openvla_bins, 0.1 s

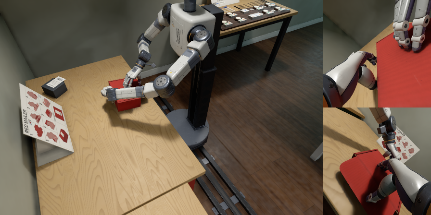R -194 -145 1500, -14 82 56, -61 38 -70, 96, tips 15 -12 122, 21 106 124, 4 107 125, -12 107 122, -27 103 103. L -346 -69 1469, -14 49 86, 48 79 -37, 62, tips 15 -8 125, 24 -85 126, 6 -86 125, -10 -40 66, -21 -39 60. Base. Camera 1041, -1 -71 -71

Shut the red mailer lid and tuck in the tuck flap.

128 129 130 120 126 132 255 128 128 128 128 128 128 128 128 128 128 128 128 128 128 128 128 127 129 128 128 128 164 128 128 128 128 128 128 128 128 128 128 128 128 128 128 128 128 128 128
